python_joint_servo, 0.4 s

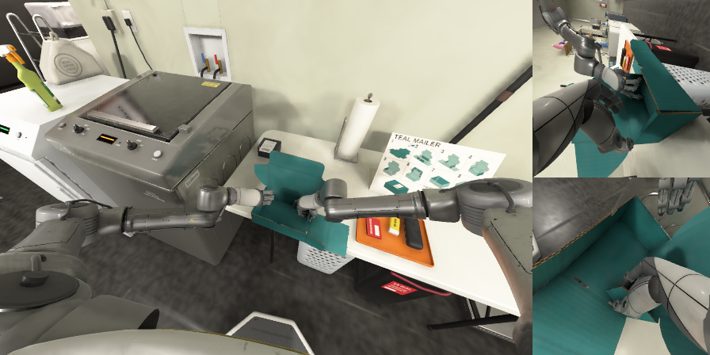R joints 67 41 -102 99 53 -34 11, 593 -90 765, 9 -25 -96, 23 95 -23, 0, tips 17 41 134, 23 57 131, 4 52 125, -13 124 128. L joints 31 57 -70 111 -7 -10 7, 585 129 865, 73 -17 -66, 8 98 -17, 59, tips 12 -13 134, 24 -88 136, 7 -88 135, -11 -89 131. Torso joints 767. Base. Head 11 46. Camera 134 17 1467, 68 13 -72, 19 -98 0
right.servo_j([1.171, 0.724, -1.774, 1.737, 0.925, -0.593, 0.186])
right.gripper.move(0.000)
right.move_thumb(0.017, 0.041, 0.134)
right.move_index(0.023, 0.057, 0.131)
right.move_middle(0.004, 0.052, 0.125)
right.move_ring(-0.013, 0.124, 0.128)
left.servo_j([0.541, 1.000, -1.213, 1.937, -0.127, -0.175, 0.123])
left.gripper.move(0.059)
left.move_thumb(0.012, -0.013, 0.134)
left.move_index(0.024, -0.088, 0.136)
left.move_middle(0.007, -0.088, 0.135)
left.move_ring(-0.011, -0.089, 0.131)
torso.move(0.767)
base.move(0.000, 0.000, 0.000)
head.move(0.193, 0.802)

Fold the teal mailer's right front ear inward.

right.servo_j([1.179, 0.726, -1.774, 1.744, 0.934, -0.600, 0.184])
right.move_thumb(0.017, 0.039, 0.134)
right.move_index(0.023, 0.059, 0.131)
right.move_middle(0.003, 0.053, 0.125)
right.move_ring(-0.013, 0.124, 0.127)
left.servo_j([0.873, 1.008, -1.539, 1.943, 0.109, -0.215, 0.190])
left.move_middle(0.007, -0.088, 0.136)
